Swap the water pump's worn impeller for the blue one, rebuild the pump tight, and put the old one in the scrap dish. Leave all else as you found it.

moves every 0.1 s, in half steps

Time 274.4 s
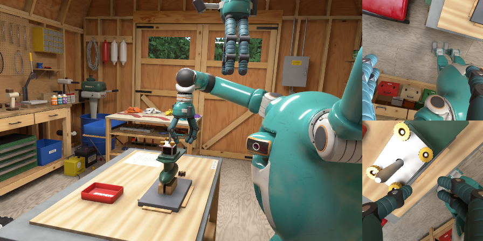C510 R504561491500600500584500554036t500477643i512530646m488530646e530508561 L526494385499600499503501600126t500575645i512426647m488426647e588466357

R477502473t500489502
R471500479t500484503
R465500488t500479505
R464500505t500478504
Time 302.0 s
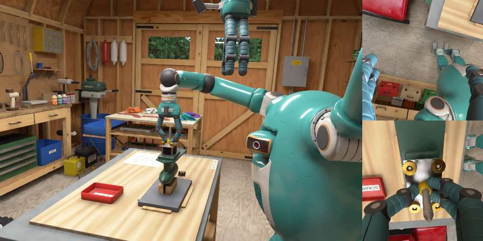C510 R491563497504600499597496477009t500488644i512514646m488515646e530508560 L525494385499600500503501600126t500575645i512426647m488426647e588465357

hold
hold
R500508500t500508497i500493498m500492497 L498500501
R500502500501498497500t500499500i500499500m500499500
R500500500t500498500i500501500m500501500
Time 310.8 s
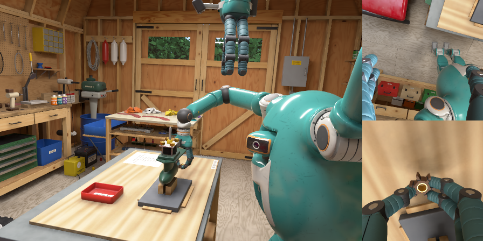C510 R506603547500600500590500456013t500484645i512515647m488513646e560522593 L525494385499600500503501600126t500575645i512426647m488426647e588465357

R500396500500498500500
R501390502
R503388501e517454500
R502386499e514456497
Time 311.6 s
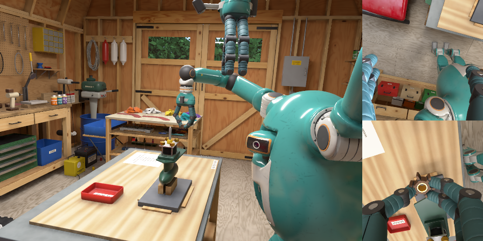C510 R506554547500600500590500457013t500484645i512515647m488513646e566505592 L525494385499600499503501600126t500575645i512426647m488426647e589465357

R500396500
R500408500
R500432500
R500456500
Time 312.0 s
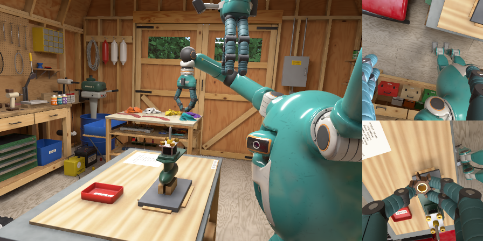C510 R506536547500600500590500457013t500484645i512515647m488513646e564501589 L525494385499600499503501600126t500575645i512426647m488426647e589465357

R500478500
hold
R500500500
hold
B500500501
B501505510
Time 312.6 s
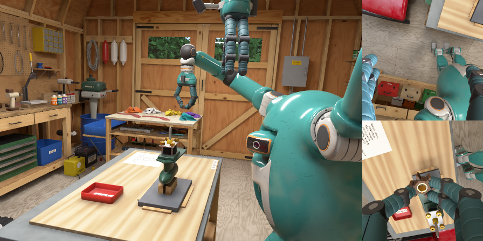C510 R506534547500600500590500457013t500484645i512515647m488513646e563500589 L526494385499600499503501600126t500575645i512426647m488426647e589465357

B502513526
B503521540
B504525547
B504523543
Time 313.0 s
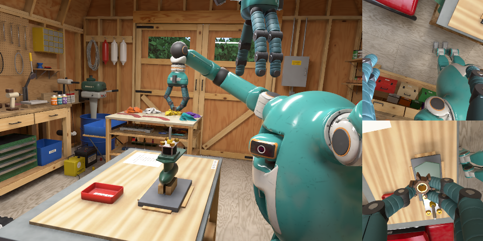C510 R495534525501600500595499468013t500484645i512515647m488513646e549500576 L534494366499600500491500600126t500575645i512426647m488426647e598465349

B502515530
B501507515
B502506514
B504512527
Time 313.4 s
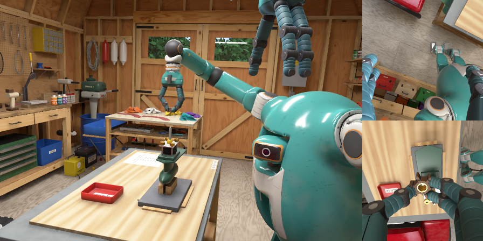C510 R490534515500600500597500474013t500484645i512515647m488513646e540500567 L539493360499600499485501599126t500575645i512426647m488426647e605465343

B507520543
B508524548
B507521542
B504513527
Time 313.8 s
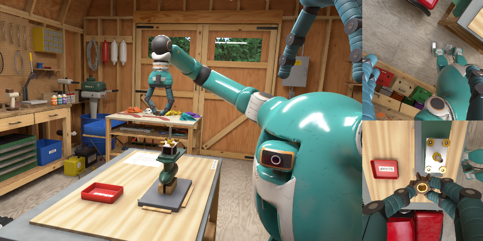C510 R481534488501600501599499487013t500484645i512515647m488513646e524500549 L549494340499600500472500596126t500575645i512426647m488426647e617465335

hold
hold
hold
hold
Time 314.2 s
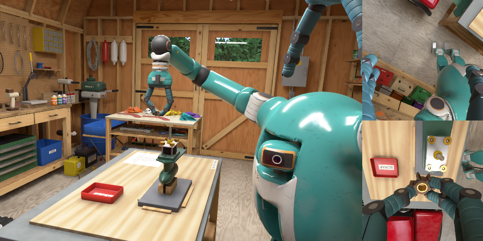C510 R481534489500600500599500487013t500484645i512515647m488513646e522500546 L550494342499600499472501596126t500575645i512426647m488426647e619465335

hold
hold
hold
hold
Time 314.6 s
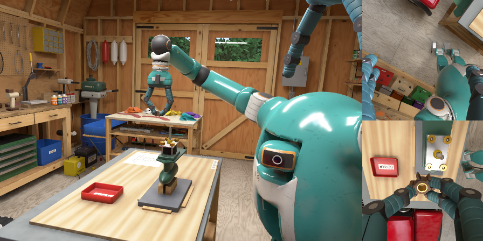C510 R481534489500600500599500487013t500484645i512515647m488513646e522500546 L550494341499600499472501596126t500575645i512426647m488426647e619465335

hold
hold
R489506498
R472518500
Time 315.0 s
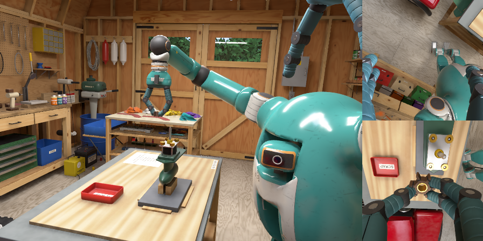C510 R479535488500600500599500487013t500484645i512515647m488513646e522500546 L550494341499600499472501596126t500575645i512426647m488426647e619465335

R452544497
R437568497500498500500
R426584496500496500500
R423588495501496502500
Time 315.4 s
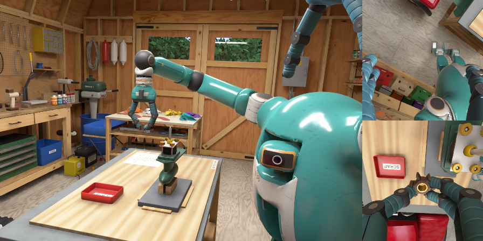C510 R465550487501600500599499489013t500484645i512515647m488513646e516505542 L550494341499600499472501596126t500575645i512426647m488426647e619465335

R425590495499494503500
R426592496499494503500
R426594496501494502500
R428594496501494502500
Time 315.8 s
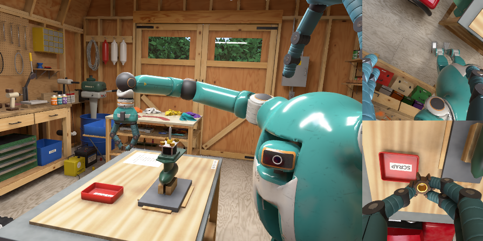C510 R449571486501600500600499494013t500484645i512515647m488513646e508515535 L550494341499600499472501596126t500575645i512426647m488426647e619465335

R429596495501494502500
R432596496
R437594497499498503500
R445584497499498503500
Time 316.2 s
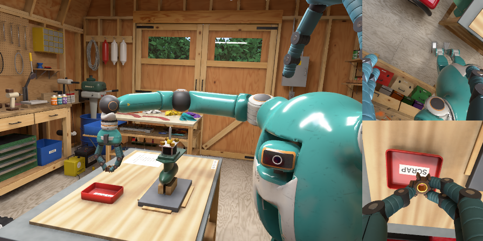C510 R436592485501600500600499496013t500484645i512515647m488513646e501526523 L550494341499600499472501596126t500575645i512426647m488426647e619465335

R461564498
R474544499
R487522499
R496506500501500502500
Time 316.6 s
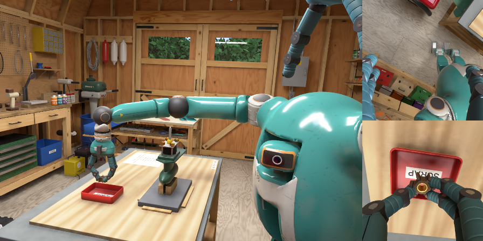C510 R431600485500600500600500497013t500484645i512515647m488513646e499532516 L550494341499600499472501596126t500575645i512426647m488426647e619465335

hold
hold
R501516497500496500500
R500532496500492500500
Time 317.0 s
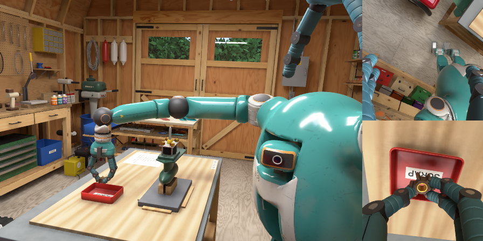C510 R431602485500600500600500499013t500484645i512515647m488513646e499532516 L550494341499600499472501596126t500575645i512426647m488426647e619465335

R502546493500492500500
R500546494501494502500
R501540497
R500528500
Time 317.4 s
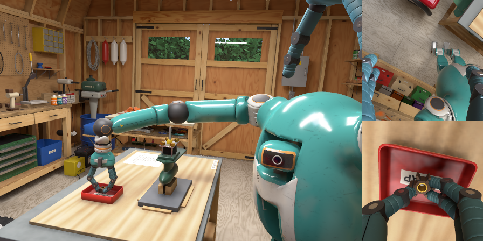C510 R431611484499600500600501502013t500484645i512515647m488513646e499537514 L550494341499600499472501596126t500575645i512426647m488426647e619465335

R500520500
R500516500
Ri500487496m500486494
R500502500
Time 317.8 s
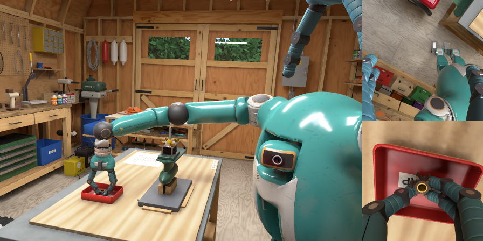C510 R431613484499600500600501502013t500483645i512515647m488512646e499539513 L550494341499600499472501596126t500575645i512426647m488426647e619465335

hold
hold
hold
R499504498
hold
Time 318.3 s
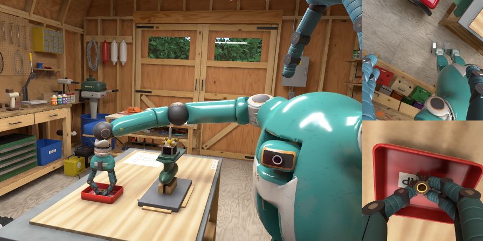C510 R431614484499600500600501502013t500483645i512515647m488512646e499539513 L550494341499600499472501596126t500575645i512426647m488426647e619465335

R500506500
R500500500
hold
hold
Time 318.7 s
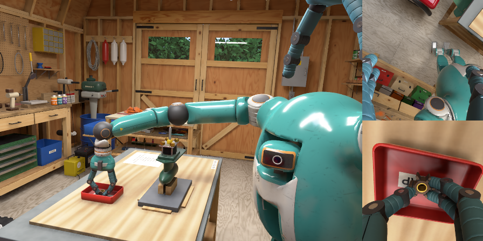C510 R431614484500600500600500502013t500483645i512515647m488512646e499539513 L550494341499600499472501596126t500575645i512426647m488426647e619465335

hold
hold
hold
Rt500510497i500493498m500492497
Rt500502500i500499500m500499500
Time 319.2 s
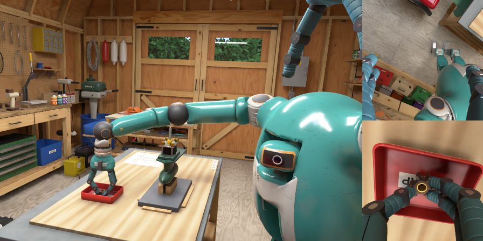C510 R431614484499600500600501502013t500483645i512515647m488512646e499539513 L550494341499600499472501596126t500575645i512426647m488426647e619465335

Rt500499500i500501500m500501500
R500498500t500498500i500503500m500503500
R500484500t500497499i500504499m500503499
R500466500t500494500i500507500m500508500
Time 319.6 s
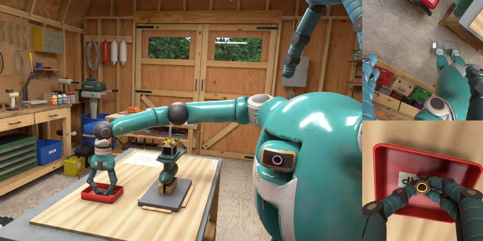C510 R431612484499600500600501502019t500480646i512518647m488515646e499538514 L550494341499600499472501596126t500575645i512426647m488426647e619465335

R503450501t500492499i500509499m500509500
R507438502t500495500i500506500
R518416502t500499500i500502500
R530400501499500498500
